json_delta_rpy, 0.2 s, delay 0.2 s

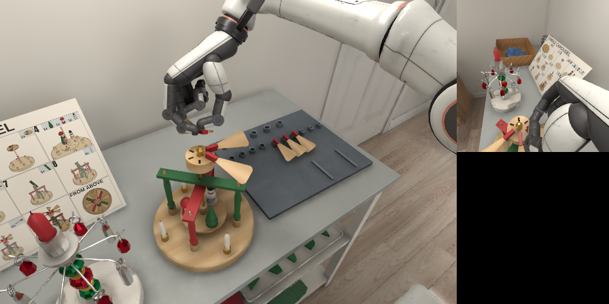R 589 218 278, -48 17 -86, 49 86 -10, 0, tips 25 61 150, 26 78 159, 10 64 89, -15 61 79, -31 59 72. Base. Camera 188 417 644, 61 -40 -68, -55 -84 1

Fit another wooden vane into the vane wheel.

{"arm": {"position": {"x": -1.7, "y": -14.9, "z": 15.3}, "rotation": {"roll": 2.0, "pitch": -0.1, "yaw": -1.0}}}
